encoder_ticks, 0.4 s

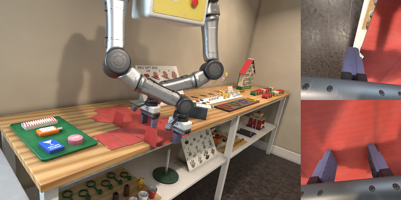R joints -18 8 -69 86 -15 -72 -34, 13 29 875, 0 0 -100, 96 29 0, 60. L joints -20 10 -99 74 -25 -70 35, -193 -7 872, 3 1 -100, 96 29 3, 0. Torso joints 759. Base. Camera -892 542 1281, 84 -47 -26, -46 -88 11
1844,2142,1261,3021,1882,1228,1666,60,1816,2160,924,2888,1763,1250,2452,0,759,0,0,2048

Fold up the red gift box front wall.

1848,2135,1264,2996,1883,1243,1669,60,1824,2174,929,2916,1772,1242,2440,0,757,0,0,2048
